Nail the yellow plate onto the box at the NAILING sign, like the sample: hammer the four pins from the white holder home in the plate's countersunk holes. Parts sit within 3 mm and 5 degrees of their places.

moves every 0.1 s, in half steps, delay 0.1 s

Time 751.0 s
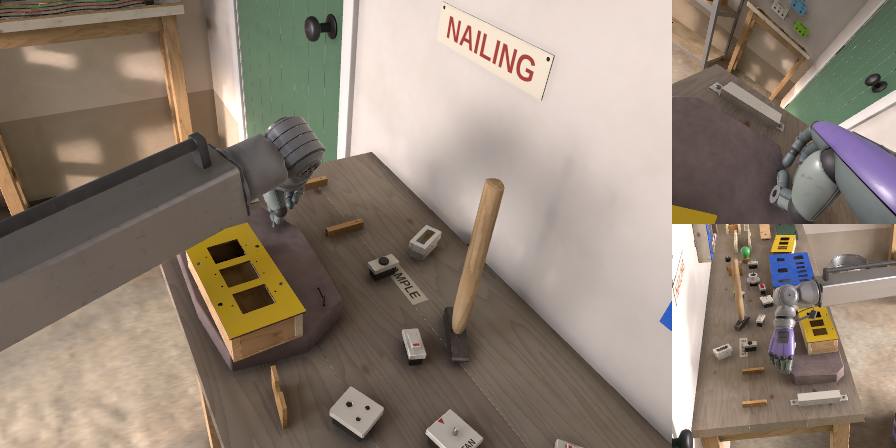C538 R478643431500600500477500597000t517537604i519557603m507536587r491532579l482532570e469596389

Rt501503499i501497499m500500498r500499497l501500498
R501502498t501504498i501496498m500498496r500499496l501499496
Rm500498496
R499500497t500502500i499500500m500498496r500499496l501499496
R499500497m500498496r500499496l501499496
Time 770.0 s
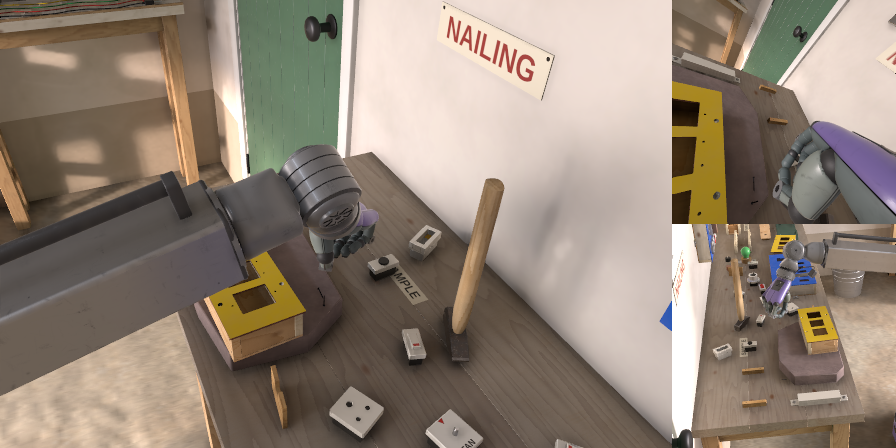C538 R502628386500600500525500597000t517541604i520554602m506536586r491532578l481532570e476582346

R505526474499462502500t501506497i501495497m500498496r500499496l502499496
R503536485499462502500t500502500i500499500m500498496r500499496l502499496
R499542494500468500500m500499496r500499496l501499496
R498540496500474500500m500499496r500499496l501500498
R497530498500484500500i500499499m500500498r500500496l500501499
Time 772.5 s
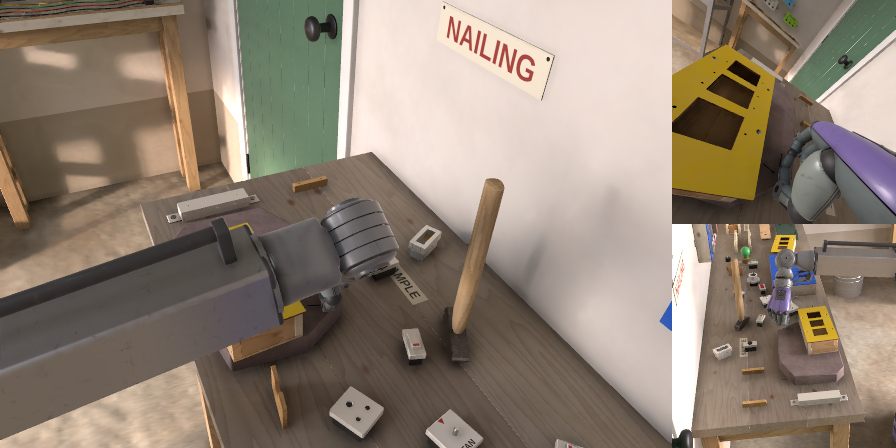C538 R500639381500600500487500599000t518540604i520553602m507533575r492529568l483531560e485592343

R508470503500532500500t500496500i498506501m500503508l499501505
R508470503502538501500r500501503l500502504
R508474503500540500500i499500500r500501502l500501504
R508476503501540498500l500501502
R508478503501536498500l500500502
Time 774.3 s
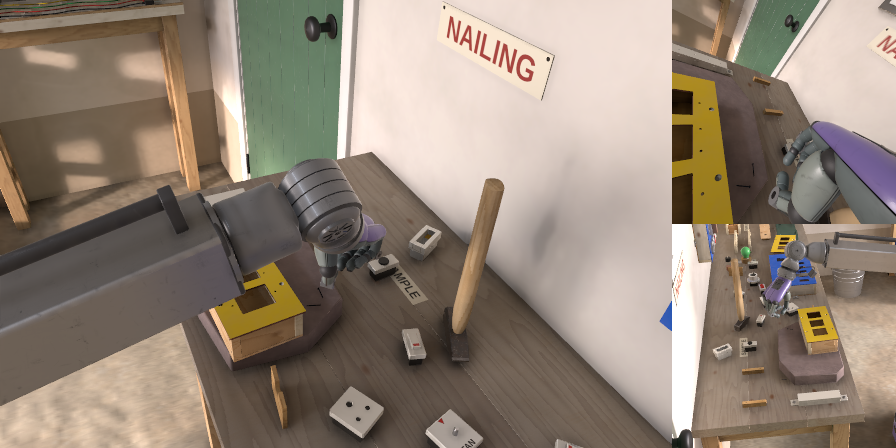C538 R504629383500600500538500593000t518535604i519561604m507536586r491532578l481532571e475583344

R491504506500536500500
R490504508501536498500
R491504506501536498500
R489504505500536500500
R489504505500536500500
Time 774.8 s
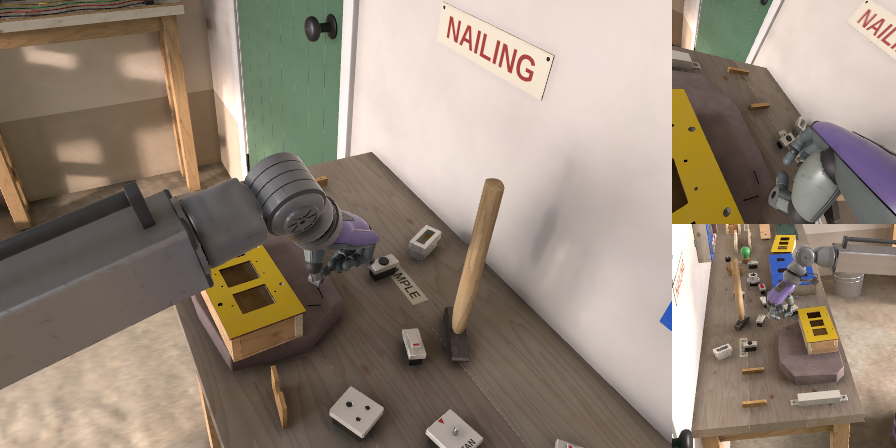C538 R502631384500600500563500578000t518535604i519561604m507536586r491532578l481532571e466585348

R491504506498536499500t500501500
R491504506498536499500
R492506504500536500500
R492516502501536498500
R491524499501536498500
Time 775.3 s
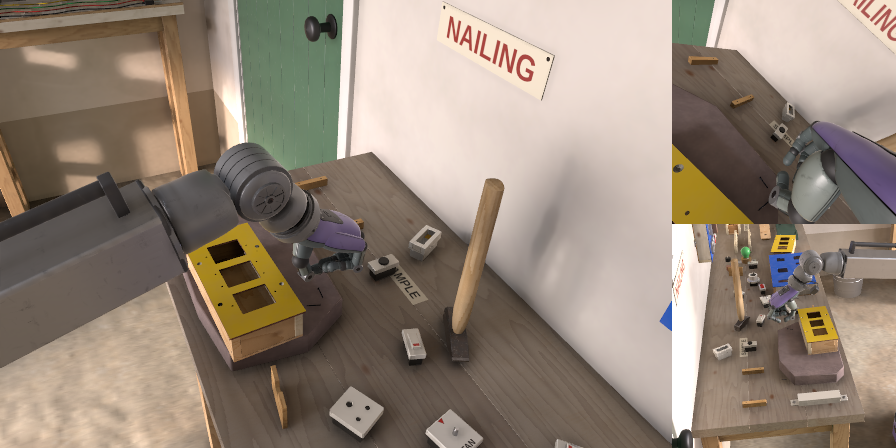C538 R500632386500600500584500555000t518536604i519561604m507536586r491532578l481532571e458586354

R493526496500530500500
R495520497500522500500
R498512496498512499500
hold
hold
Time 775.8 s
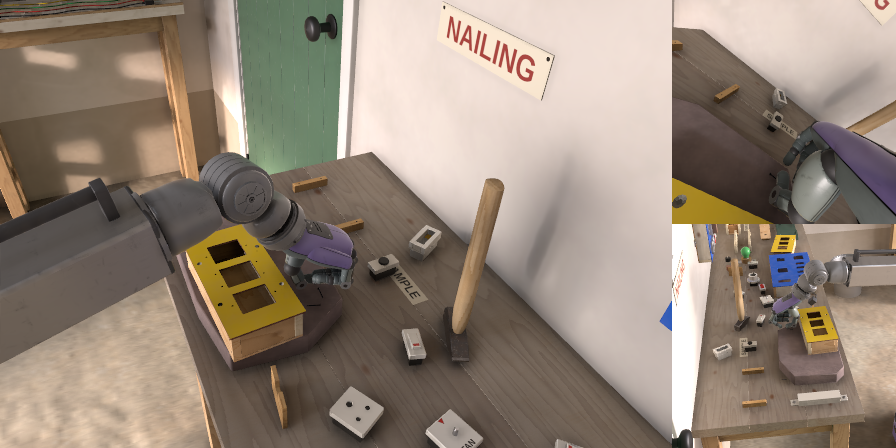C538 R499638386500600500594500534000t518536604i519561604m507536586r491532578l481532571e454591358

hold
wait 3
R498502499
R497508498
R497514498
R498514496
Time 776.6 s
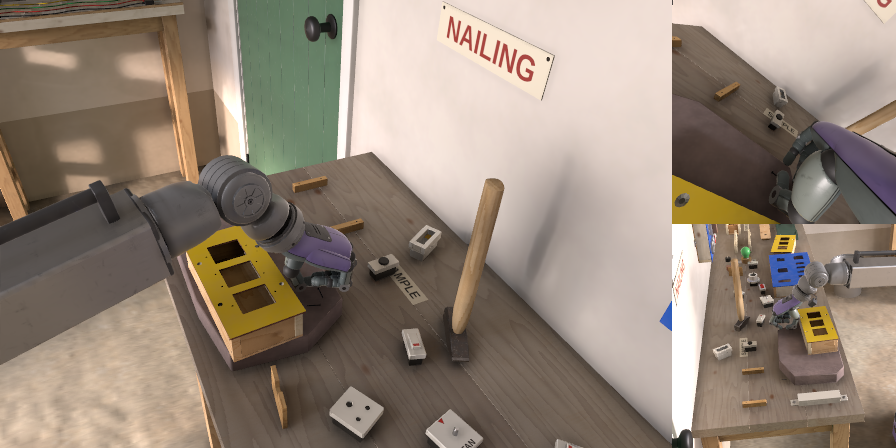C538 R499639386500600500594500534000t518536604i519561604m507536586r491532578l481532571e453592358

R498514496
R498512496
Rt500499500
R498500499
R498498499
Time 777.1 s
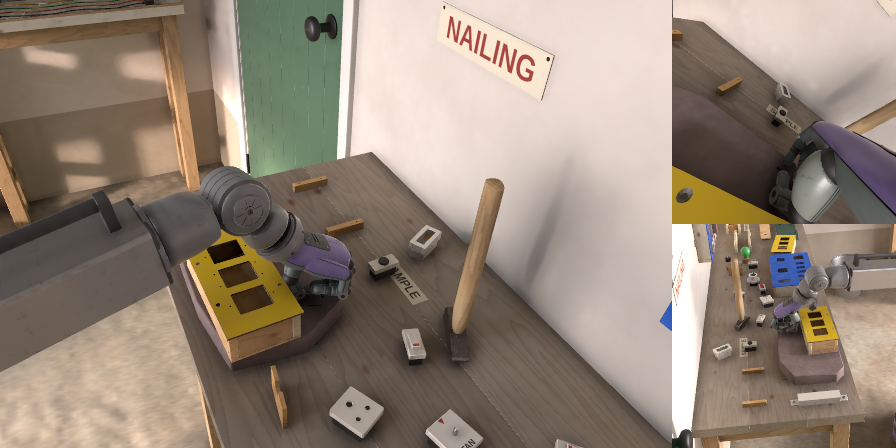C538 R498642386500600500594500534000t518535604i519561604m507536586r491532578l481532571e453595358

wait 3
R499500497
R499502497
R499504497
hold
hold
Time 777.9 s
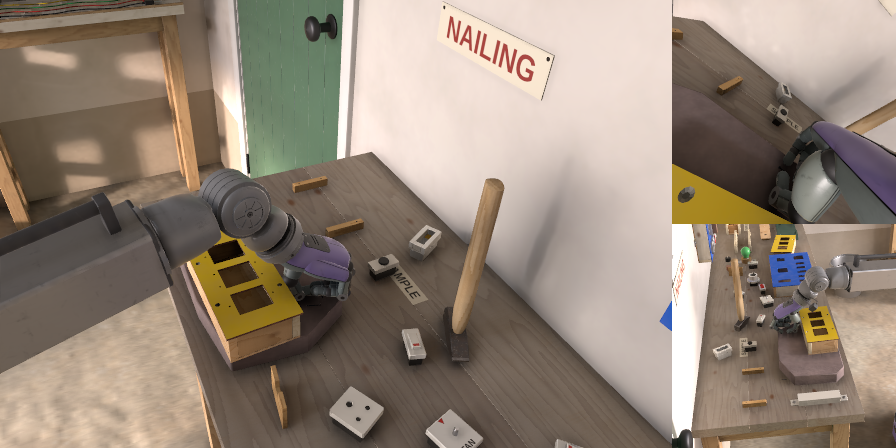C538 R498643386501600500594500534000t518535604i519560604m507536586r491532578l481532571e453596358

R499500497
R499502497
hold
hold
R498502499
hold
hold
Ri500500501
hold
Ri500500502
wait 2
R498504499t500503500i500498500
Rt500503499i500498499r500499499l501500499
Rt500507497i501494497m500498496r500499496l501500497
Rt501509495i502491495l502499496
Rt501507497i501493497m500498496r500499496l502499496
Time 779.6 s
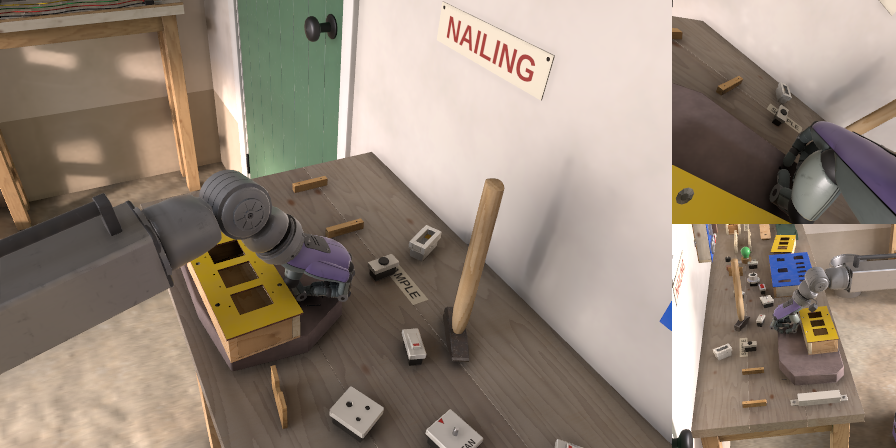C538 R498644386501600500594499534000t518539603i519557603m507536586r491531577l482532569e453596358

Rt500497503i499504503m500501503r500501502l500501502
R499498497m500501503r500501503l500501502
R499502497l499501504
Rt499496502m499501502
Ri499504502
Ri499504503
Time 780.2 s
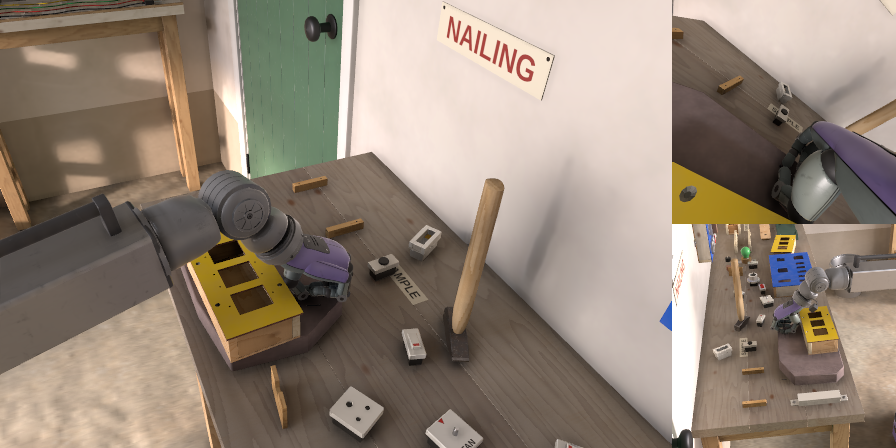C538 R498644386501600500594499534000t518540602i519556602m506536586r492532578l482532570e453596358

Rt500496503
Rt500496503i499505503
Rt500496503
Rt500495503i499505503
Ri499505503
Ri499505504
R499504497t500498502i499501502
Rt500502501i500497500
Rt500503501i500496500
Rt500504501
hold
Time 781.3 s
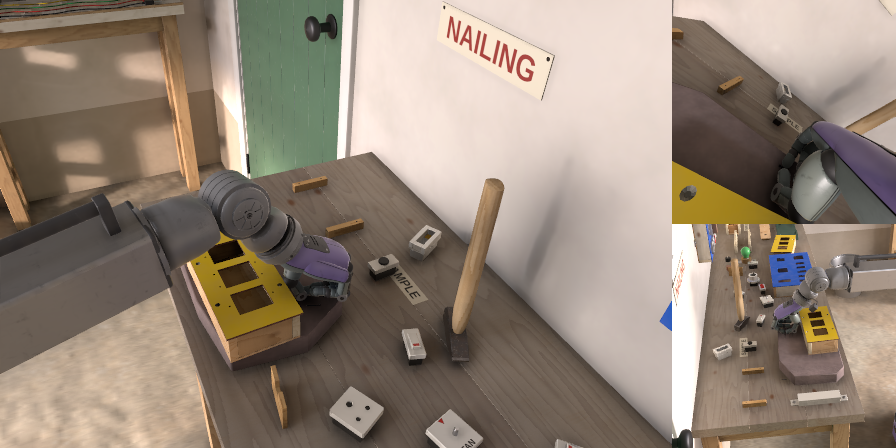C538 R498644386501600500594499534000t518539603i519555603m506536587r492532578l482532570e453596358

R501504498
hold
Rt500502500
hold
hold
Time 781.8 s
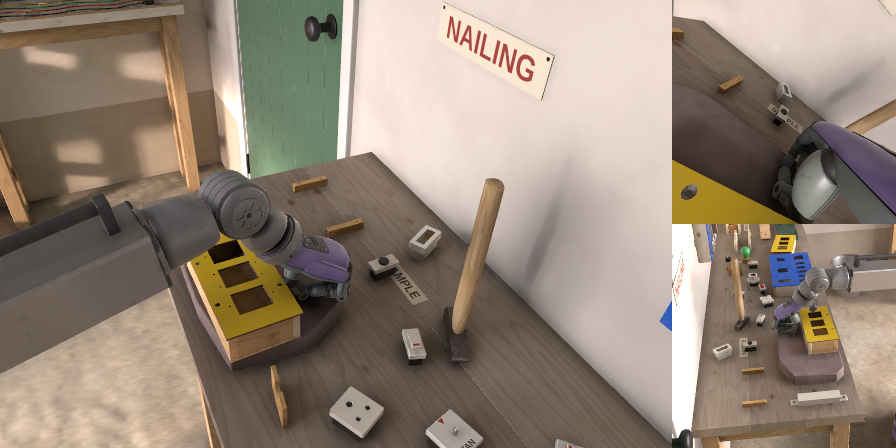C538 R498643386501600500594499534000t517542604i520554603m506536587r492532578l482532570e453596358

hold
Rt500499500i500498499r500500499
Rt501502498i501496497m501499497r500499496l501500498
Rt501504497i501494496m501498496l502499496
Rm500498496r500499496
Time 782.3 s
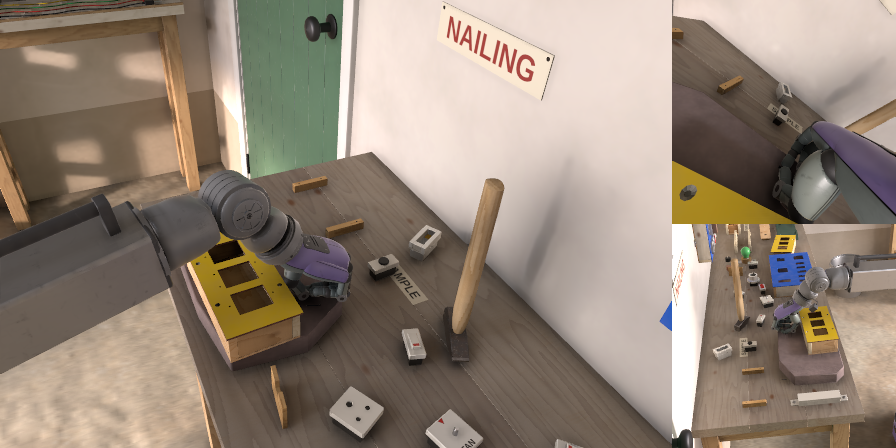C538 R498644386501600500594499534000t517541603i520553602m506536586r492531577l482532570e453596358

Rm500498496r500499496l502500496
R501502498t500502500i500498499m500498496r500499496l501500496
R501504498m500499496r500499496
Rm500499497r500499496l500500497
Rm500500497r500499496l500500499
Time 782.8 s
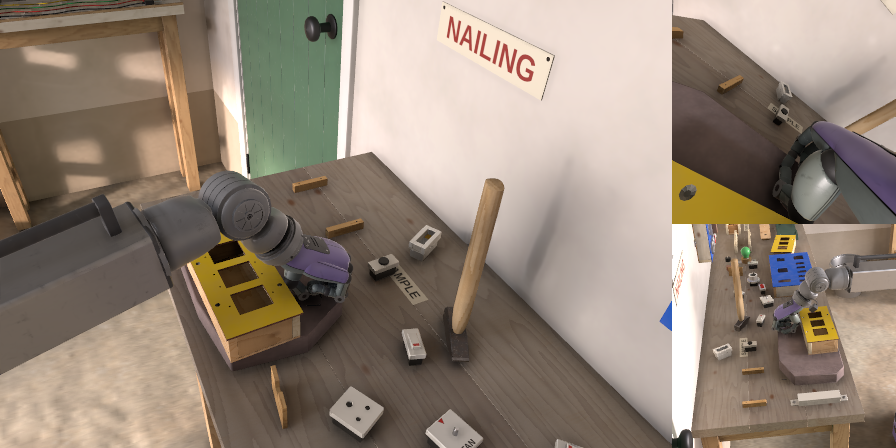C538 R498644386501600500594500534000t518542602i520552601m507533579r492530572l483531563e453597358

hold
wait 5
R501498498
R501494498
R501490498501500503500r500501499l501500501
R499484497
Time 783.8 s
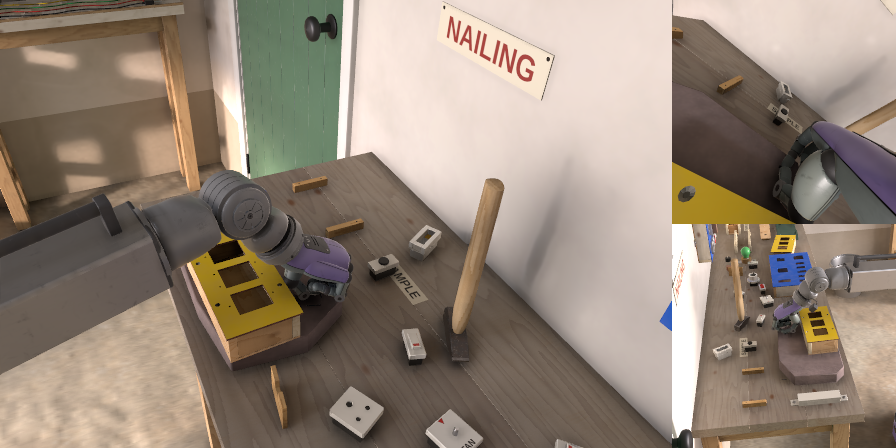C538 R498644386500600500594500534000t517542603i520552601m507533577r492529569l483531561e453596358

R499482497
R498484499i501497499
Rt501504498i501497498m500500499r499500498l501500500
Rt501505497i501496497m500500498r499500497l501500499
R499498497t501506497i500495497m500500497r500499496l501500498
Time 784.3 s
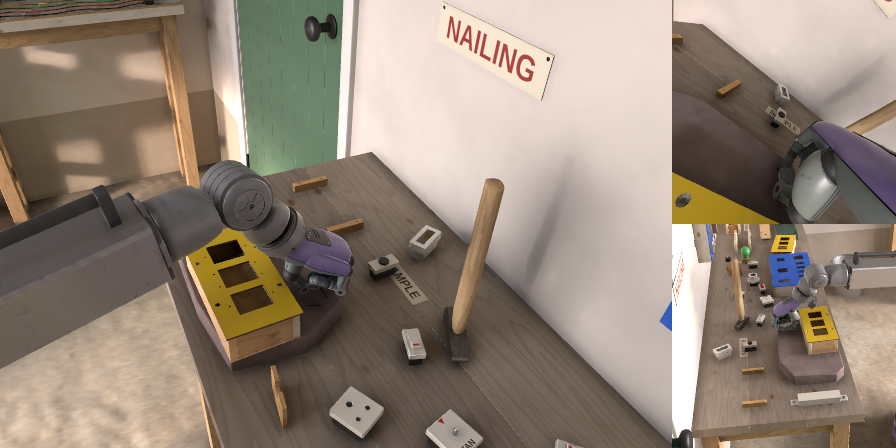C538 R498641386499600500594501534000t517541603i521552602m507533577r492530569l483531561e454593358

Rm500500496r500500496l501500498
Rm500500496r500500496l501500498
Rm500500497r500500496l500500498
Rt501501499i500500499m500500497
Rm500500502r500500499l501500502
Rt501500499m500500504r499500502l501500504
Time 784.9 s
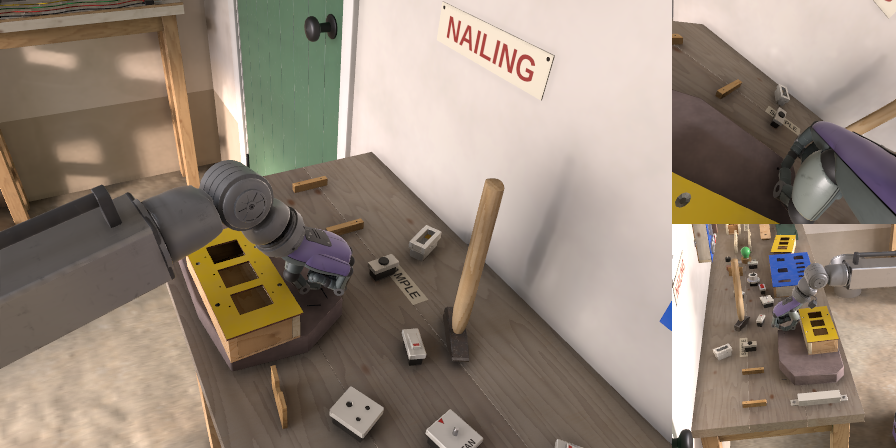C538 R498641386499600500594501534000t517541603i520552602m507533570r492529564l483531557e454593358

Rm500500506r499500504l501500505
Rl501500505
Ri501500500m500501503r500501502l500500502
Rt500499500i500503501m500502506r500501503l500500502
Rt500496501i499507502m500502507r500502505l500502508
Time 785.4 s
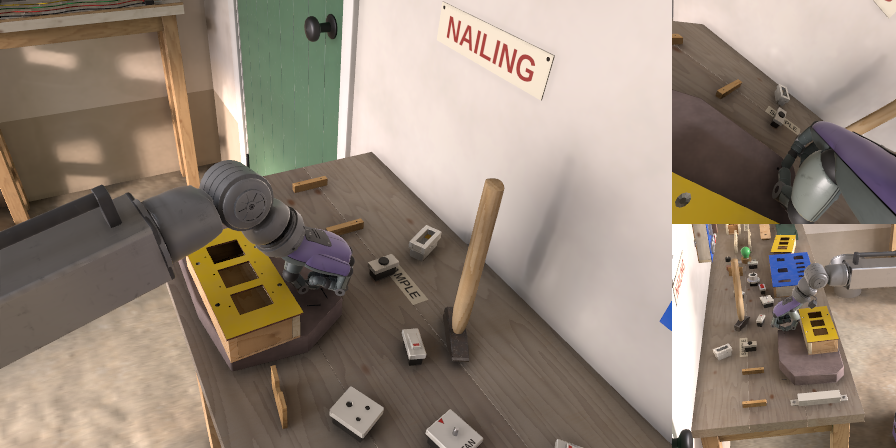C538 R498641386499600500594501534000t517540603i520553601m507533577r492530570l483530562e454593358

Ri498507502m499503508r499502505
Rm499502506r499501503
Rm500501503r500500502
Rm500500502r500500501l500501502
Rr500500501
Rr500500501l500500502
hold
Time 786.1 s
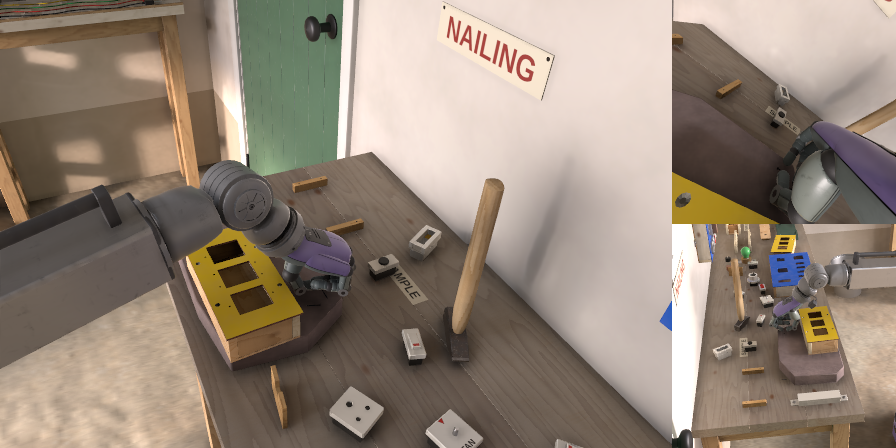C538 R498641386499600500594501534000t517536604i519560604m506536587r491532578l482532570e454593358

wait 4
R501502498498496503500
R503506499497490508500
R506510499495488511500
R507508500497488512500
hold
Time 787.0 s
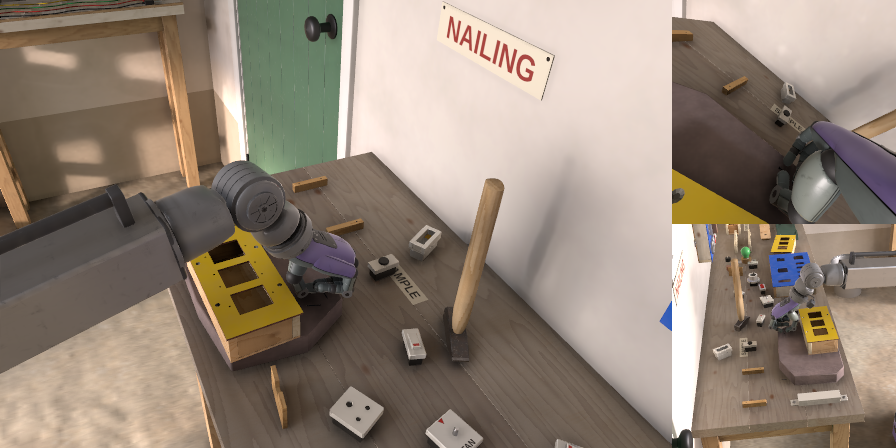C538 R499642386494600497592507540000t517536604i519560604m506536587r491532578l482532571e457594358

R501500498
hold
R498498499500500500500
hold
hold
hold
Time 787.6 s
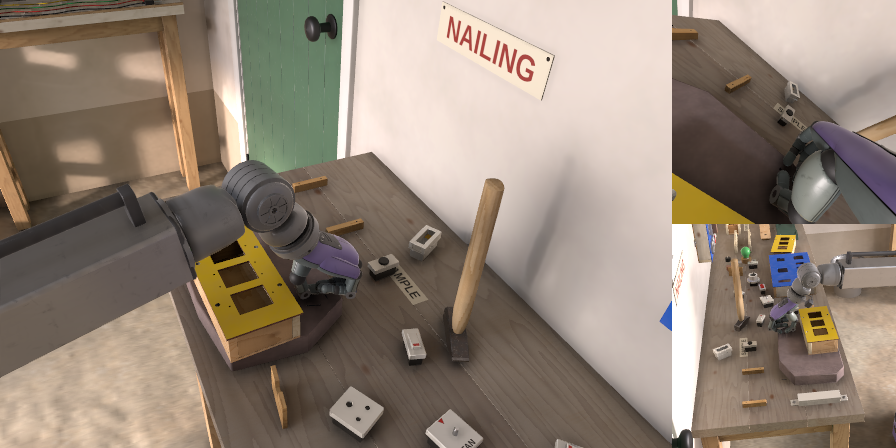C538 R499643386492600497590509542000t517536604i519560604m506536587r491532578l482532571e459594359

R498498496
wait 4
R499500497
R499502497
R499504497
R499506497i500500501
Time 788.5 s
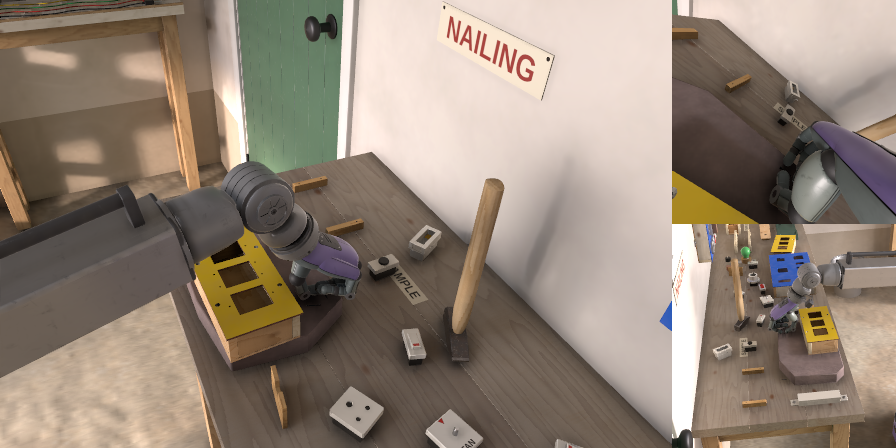C538 R499643386492600497590509542000t517536604i519560603m506536587r491532578l482532571e459594358

hold
R497504498
R497504498i499501503
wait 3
R497504498i499502503
R497502498
Ri499502503
hold
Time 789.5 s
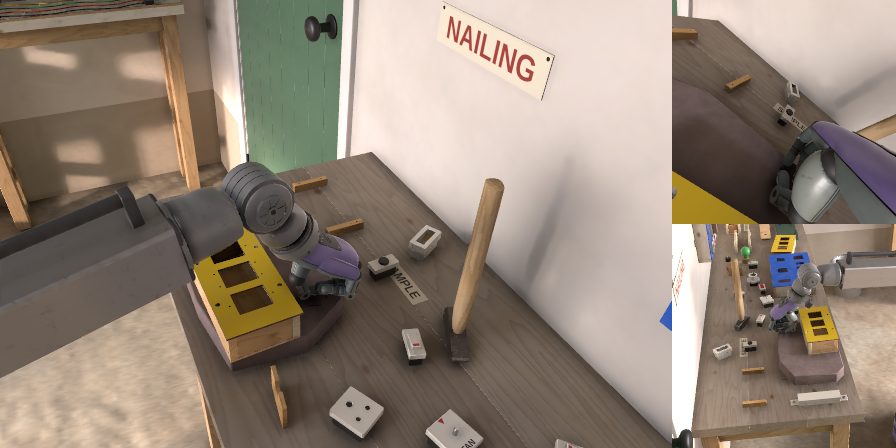C538 R499643386492600497591509542000t517536604i519559604m506536587r491532578l482532571e459594358

R499504497
hold
Ri499502503
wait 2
Rt500501500i500499500
Rt500502500i500500499
hold
Rt500501500
R497504498i500500501
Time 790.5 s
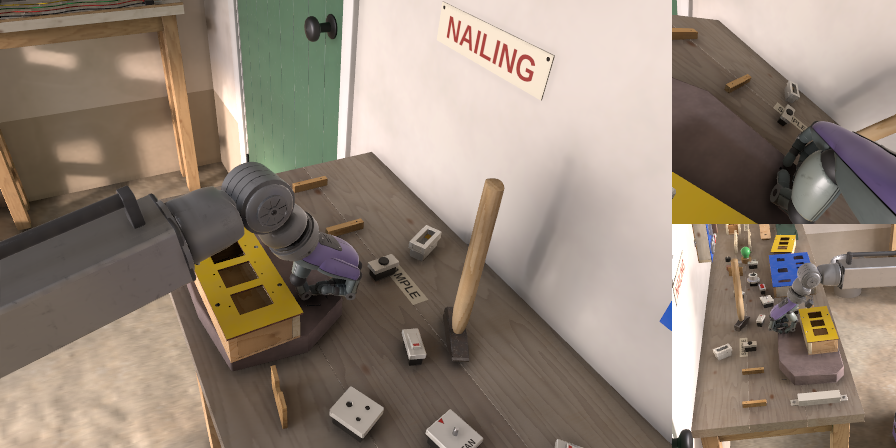C538 R499643386492600497591509542000t517538604i519558603m506536587r491532578l482532571e459594358

Ri500501501
Rt500502498i500498500m500500498r500499498l501500499
R498506499t501504497i501496499m500498496r500499496l502499497
Rt501505497m500498496l502499496
Rt500498502i499502503m500501502r500500501l500501502
R499498497i499504504m500501503l500501502
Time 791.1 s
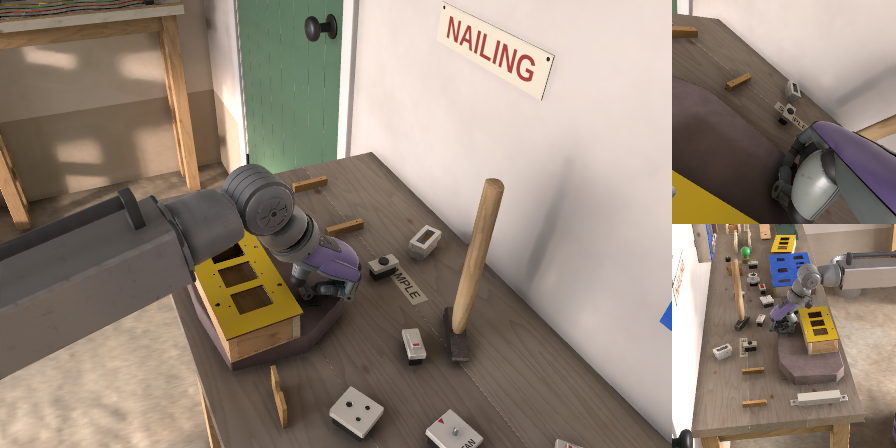C538 R499644386492600497591509542000t518542601i520554601m506534583r492531575l483531567e459595358

Ri498505505
Rt499496502i498506504m500501501l500501501
Rl500501501
Ri499506504
Rt500498501i499504503
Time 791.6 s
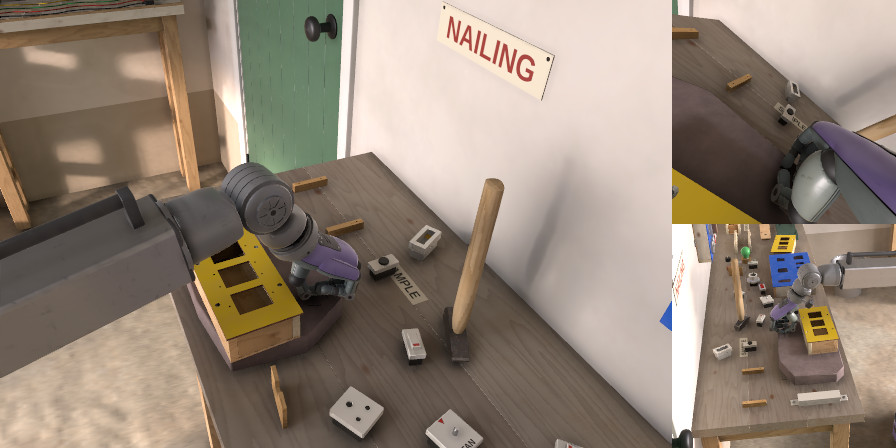C538 R499643386492600497590509542000t517538604i519556603m506536587r492531578l482532570e459594358

Rt500503500i500498500
R501504498t500504500i500497500
R501506498
Rt500503500
hold
hold
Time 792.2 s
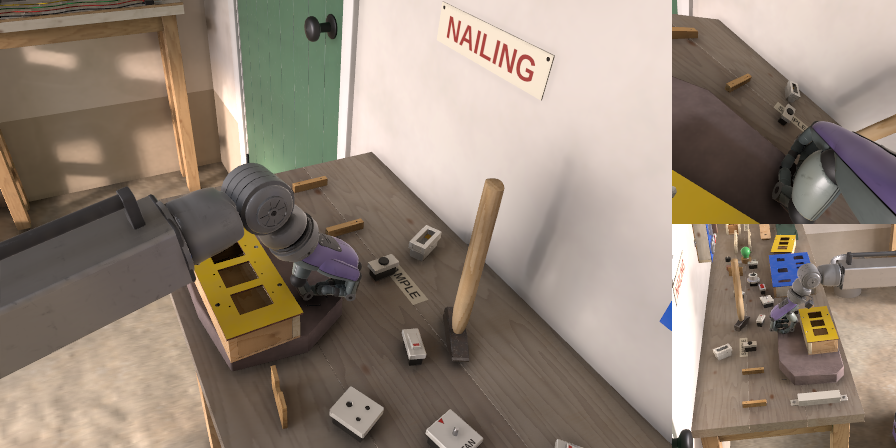C538 R499644386492600497591509542000t517541603i520553602m506536587r492531578l482533570e459594358

Rt501502501
R498506499
hold
Rt501502501
hold
hold
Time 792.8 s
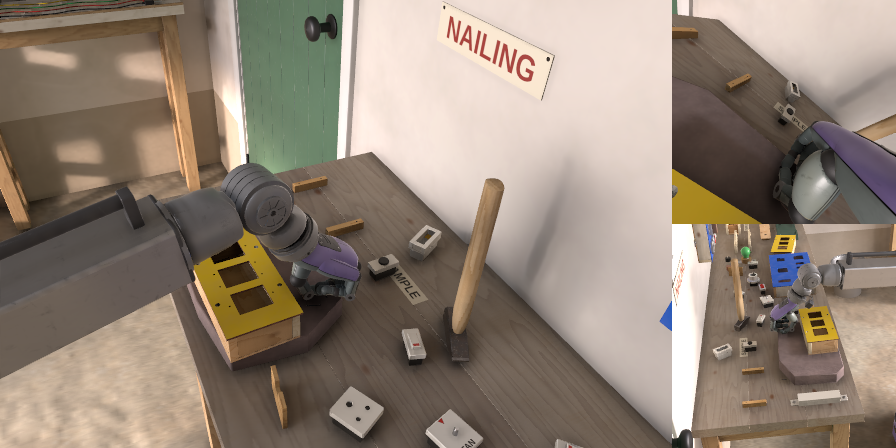C538 R499644386492600497591509542000t517542603i520553602m506536587r492531578l482533570e459594358

Rt501499500i500499500
Rt501501498i501497498m500499497r500499497l501499498
Rt501504497i501494497m500498496r500499496l501499496
Rm500498496r500499496l502499496
Rt501504499i500496498m500498496r500499496l502500496
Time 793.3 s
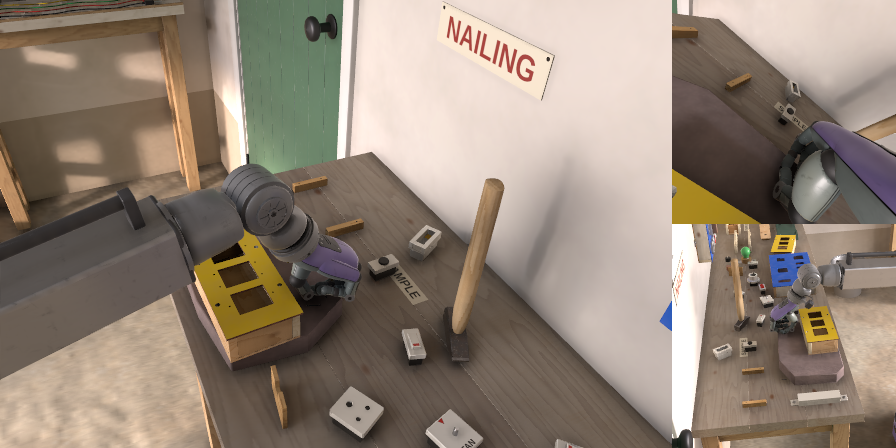C538 R499644386492600497591509542000t517541602i520552601m506535584r492531576l482532568e459595358

Rt501503500i500498499m500498496r500499496l501499496
Rm500499496r500499496
R499506497m500499496r500499496l500500498
hold
Rm500500498r500500497
hold
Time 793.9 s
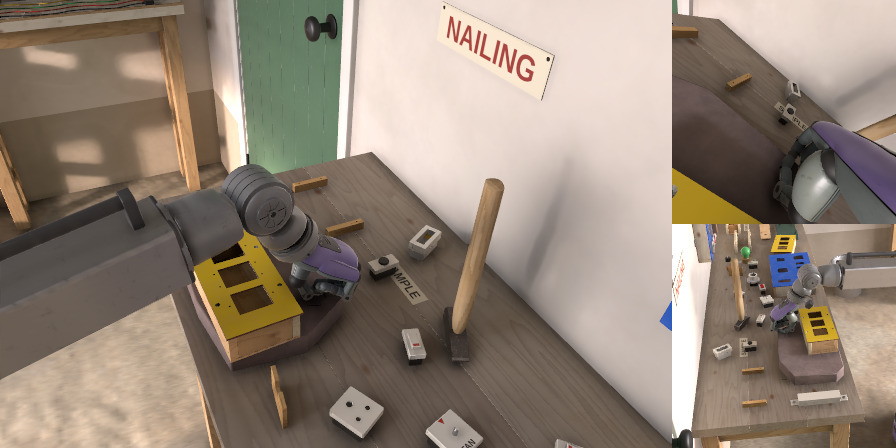C538 R499644386492600497591509542000t517541602i520552601m507533577r492529570l483531562e459595358

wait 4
R501498498
R501496498
R498490499
R498486499i501497499m500500499r500500498
R498482499t501504498i501496498m500500498r500500497l501500500
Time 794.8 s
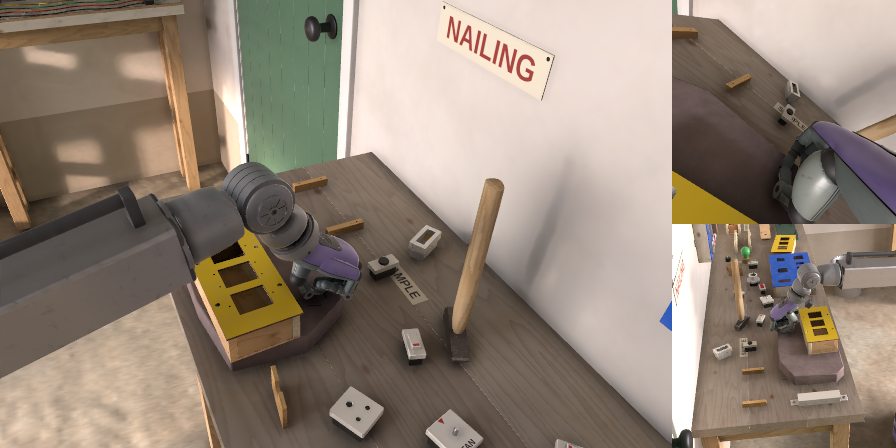C538 R499643386492600497590509542000t517541603i520552602m507533577r492529569l483531561e459594358

R499486497t501505497i501495497m500500497l501500498
R499490497t501506497m500499496r500500496l501500498
Rm500499496r500500496l501500498
Rr500500496l500500498
Rt501501500i500499500m500500497r500500496l500500498
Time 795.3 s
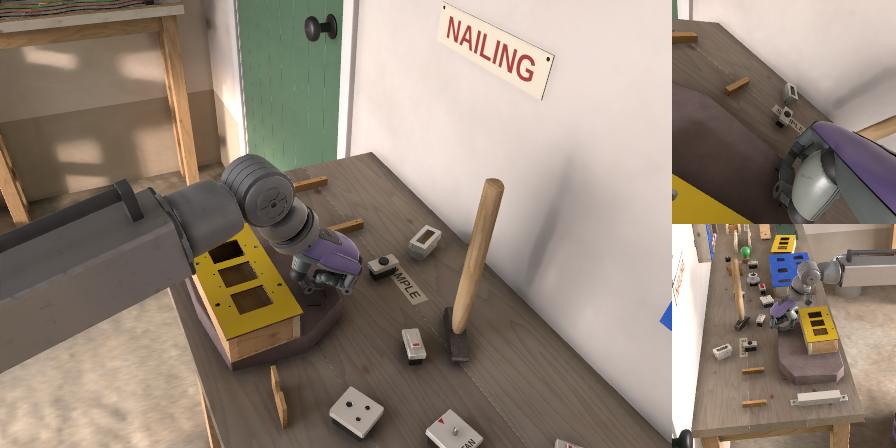C538 R499641386492600497590509542000t517542603i520551602m507532572r492529566l483531558e459592358

Rm500500501r499501499l500500502
Rt501501499i501500499m500501504r499501502l501500504
Rm500501506r499501503l501500505
Rm500501505r500500503l501500504
Ri500499499l501500503
Rm500500502
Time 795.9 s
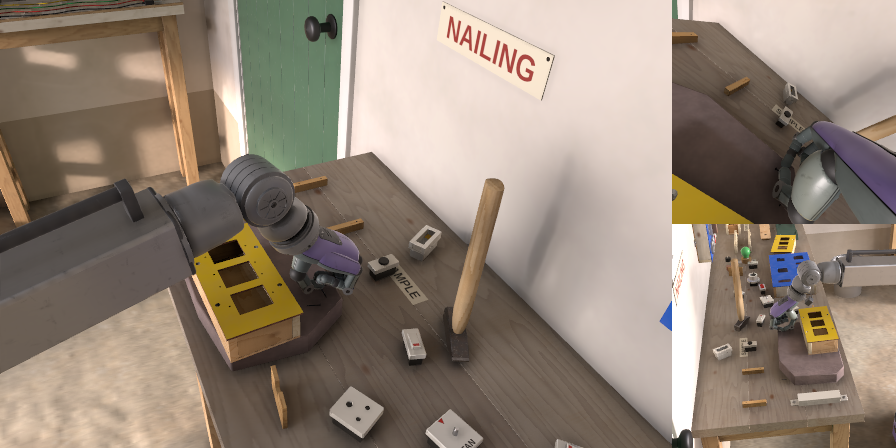C538 R499641386492600497590509542000t517541603i521553602m507533577r492530569l483531561e459592358

Rl500500502
Rt500501500m500500502r499500500
Rt500498501i500503501m500501504r499501503l500500502
Rt500496501i499506502m499503508r500500505l500500502
Rt500495501i499507502m499503508r500500505l500500505
Ri498505501r500501504l500500505
Rt500499500i499501501m500501502r500502504l500502506
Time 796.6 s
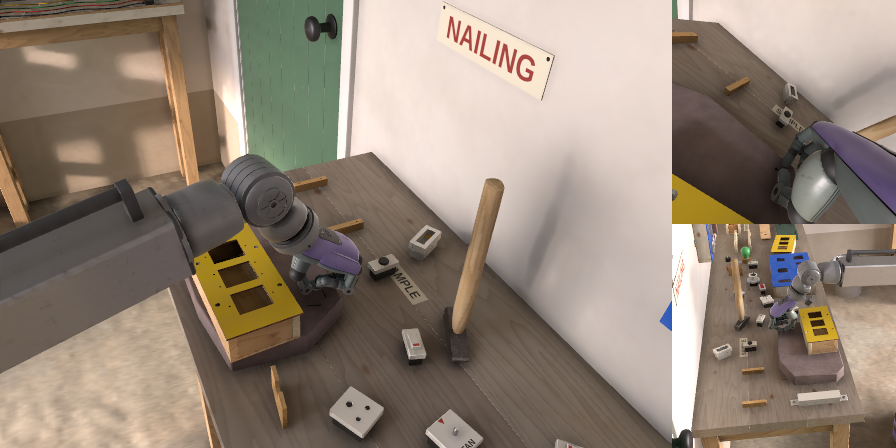C538 R499641386492600497590509542000t517538604i520558603m506536585r492530574l482531565e459592358

Rr500501502
Rl500501502
Rl500501501
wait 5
R498502499502502494500t500501500i500499499
R497504501504506491500
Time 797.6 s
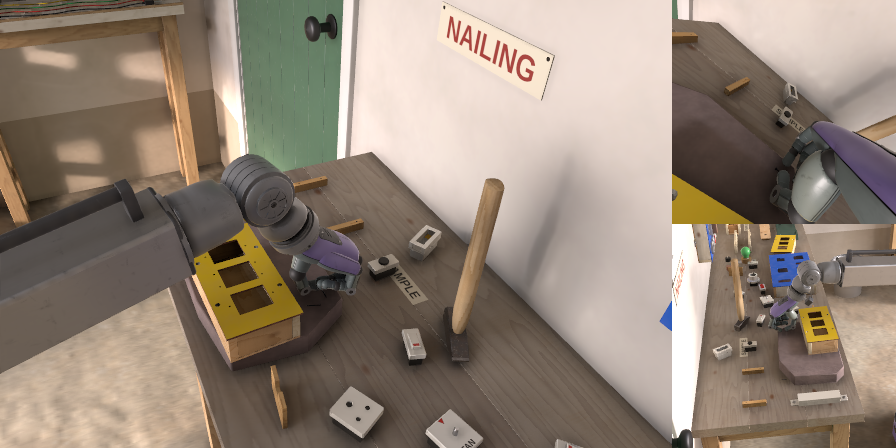C538 R499641386492600497591509542000t517537604i519559604m506536587r492531578l482533570e459592358

R494506501505508489500
R496506499505508489500
R498504499
R498500499502502497500
hold
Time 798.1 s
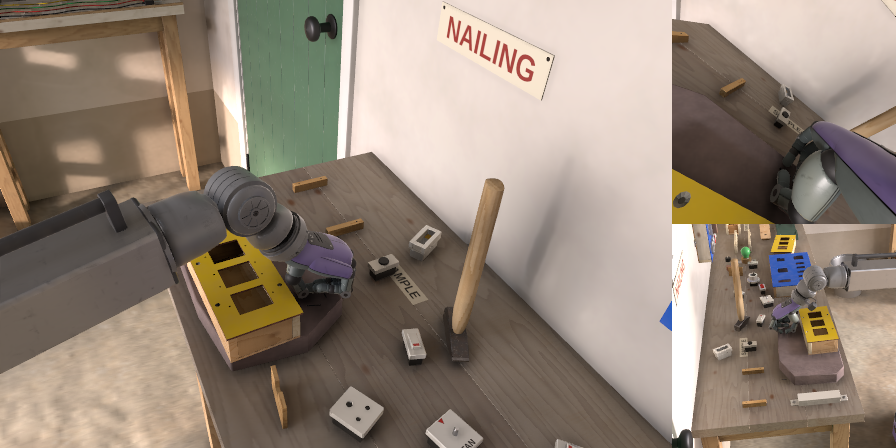C538 R499643387499600500593501537000t517537604i519558604m506536587r492531578l482533570e455595358

hold
R499498497
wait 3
R499498497
hold
hold
R499498497
hold
hold
R499500497
R499502497
R499504497
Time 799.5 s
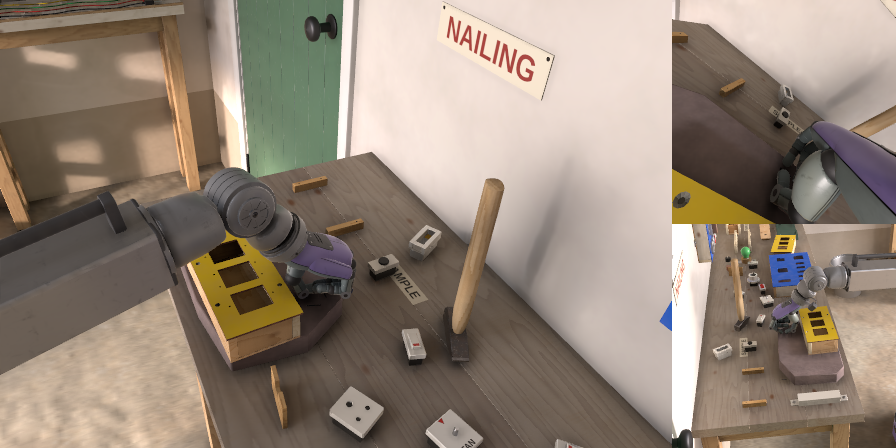C538 R499643387500600500593500537000t517537604i519558604m506536587r492531578l482533570e454596358

R499504497
hold
R499504497
Rt500502499i500498499m500499498r500500498l501500499
Rt501504498i501496498m500498496r500499496l501499496
Rm500498496
Ri500498500m500498496r500499496l501499496
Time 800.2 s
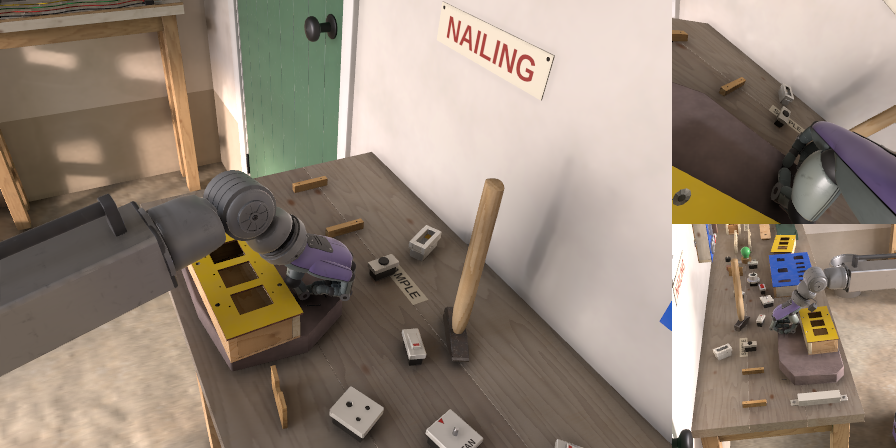C538 R499644387500600500593500537000t518540602i520555602m506535584r492531576l482532568e454596358

Rt500500501i500500501m500498496r500499496l501499496
Ri500501502m501499496r500499496
Rt499497502i499503502m500500498r500500497l501500500
R498502499m500501502r500500501l500501503
R498504499m500502504r500501503l500501505
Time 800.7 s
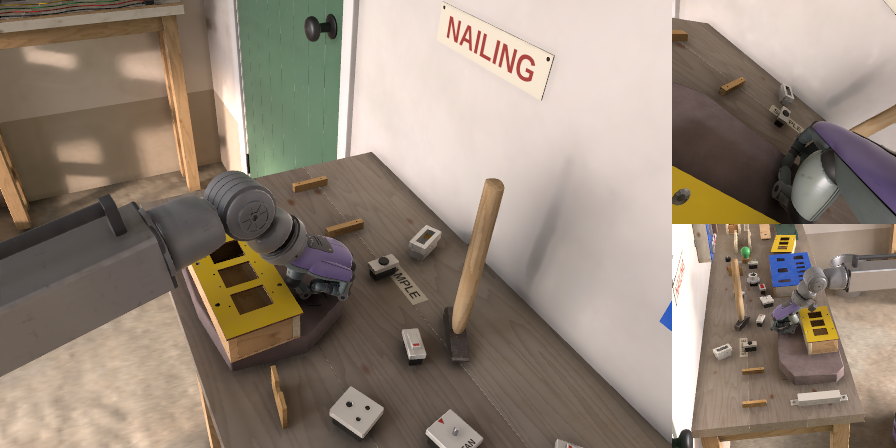C538 R499644387500600500593500537000t518541602i520555602m507533579r492530572l483531563e454596358

R501506498t500498502m500502505r499501503
hold
Rr500500501l500501503
hold
hold
hold
hold
R500508500
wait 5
Rt500501501i500499501
Rt501504500i501497500m500499497r500499496l501499498
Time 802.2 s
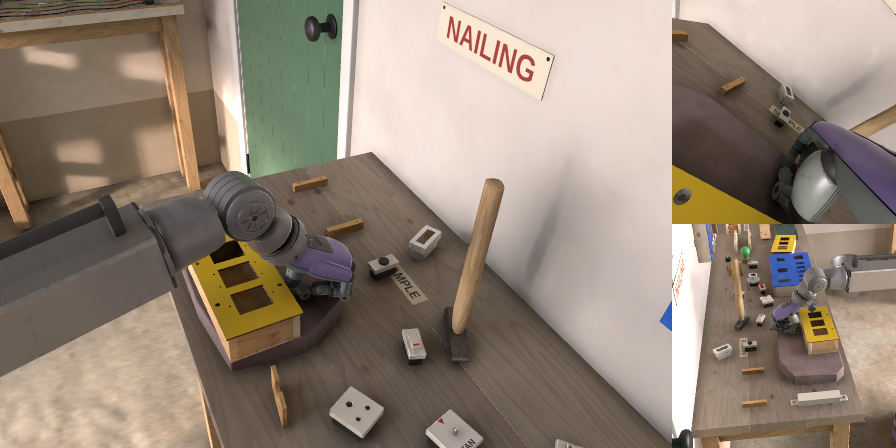C538 R499644387500600501593500537000t517540602i520555601m507535584r492531577l482532569e454597358

Rt501506499i501495499m500498496l501499496
Rm500498496r500499496
Rm500499496r500499496l501499496
Rt501501501i500499500m500499496r500499496l501500496
R499508497m500499496r500499496
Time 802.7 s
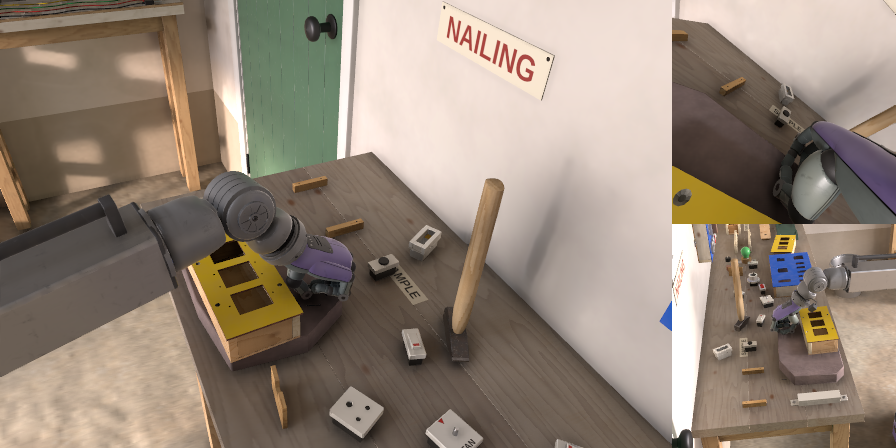C538 R499644387500600501593500537000t518543601i520553601m507534580r492530573l483531564e454597358

Rm500500497r500500497
hold
hold
hold
hold
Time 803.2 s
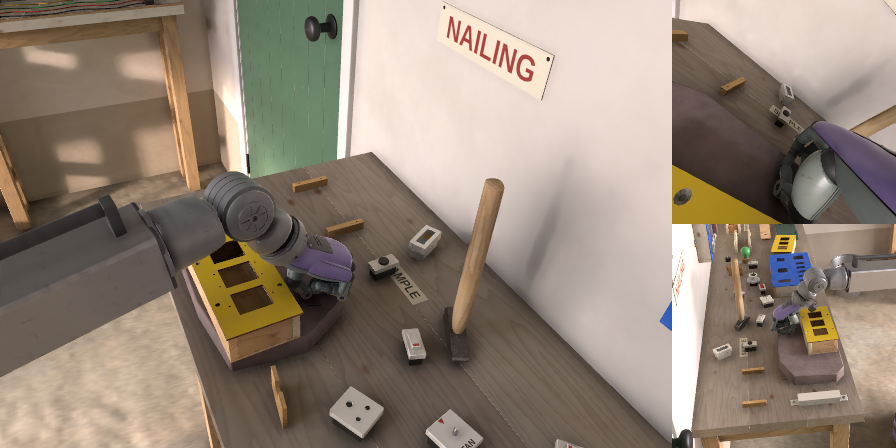C538 R499644387500600501593500537000t518543601i520553601m507533576r492529569l483531561e454597358

hold
Rm500500501l500500502
hold
hold
hold
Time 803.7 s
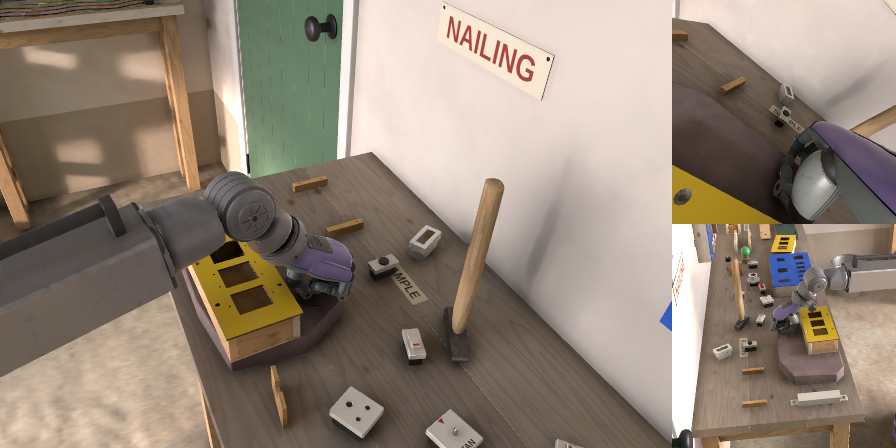C538 R499644387500600501593500537000t518543601i520553601m507533576r492529570l483531562e454597358

hold
R499504497
R499500497498500499500
R501492498
R499488497
R498484499t500502500i500498499
